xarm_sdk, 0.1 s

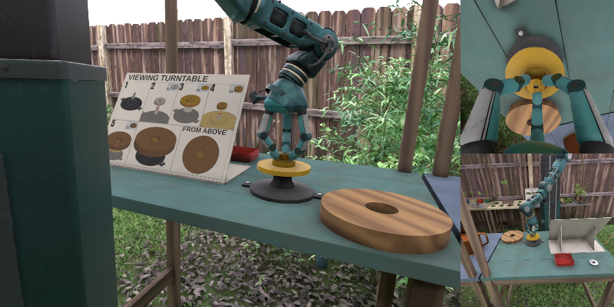R 219 -409 92, 2 -5 -100, 21 -98 5, 23, tips 0 -22 151, 16 9 151, -17 10 151. Base. Camera -452 -240 239, 97 -7 -22, -6 -100 3
arm.set_servo_cartesian([219.0, -409.5, 92.4, 177.2, -0.3, 12.3])
arm.set_gripper_position(134)
arm.move_thumb(0.0, -21.7, 151.5)
arm.move_index(16.0, 9.3, 151.0)
arm.move_middle(-17.0, 9.8, 150.8)
base.move(0.0, 0.0, 0.0)

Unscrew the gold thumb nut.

arm.set_servo_cartesian([216.6, -408.3, 93.3, 177.3, 0.1, 40.3])
arm.set_gripper_position(49)
arm.move_thumb(0.0, 4.2, 137.5)
arm.move_index(-9.9, -8.7, 132.0)
arm.move_middle(9.0, -7.2, 132.8)
base.move(-0.1, 0.0, 0.0)
